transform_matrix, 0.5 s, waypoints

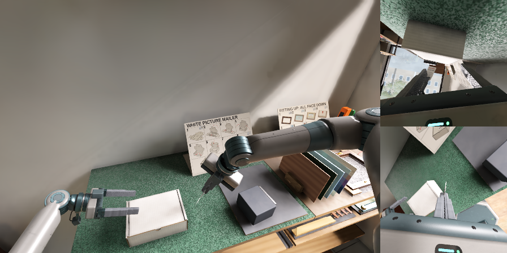R 544 -213 194, 30 23 -93, -70 -61 -37, 0. L 629 68 116, 0 -93 -36, 94 12 -32, 110. Base. Camera 141 -27 760, 81 -24 -53, -29 -96 0
right matrix: 0.650 -0.700 0.295 0.544 -0.759 -0.609 0.230 -0.213 0.019 -0.374 -0.927 0.194; gripper: 0.000
left matrix: -0.338 0.941 -0.002 0.629 0.339 0.120 -0.933 0.068 -0.878 -0.316 -0.359 0.116; gripper: 0.110
base: 0.000 0.000 0.000

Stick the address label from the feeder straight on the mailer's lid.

right matrix: 0.169 -0.640 0.750 0.559 -0.985 -0.145 0.098 -0.075 0.046 -0.755 -0.655 0.171; gripper: 0.003
left matrix: -0.034 0.999 -0.004 0.631 0.557 0.015 -0.830 0.047 -0.830 -0.030 -0.557 0.129; gripper: 0.044
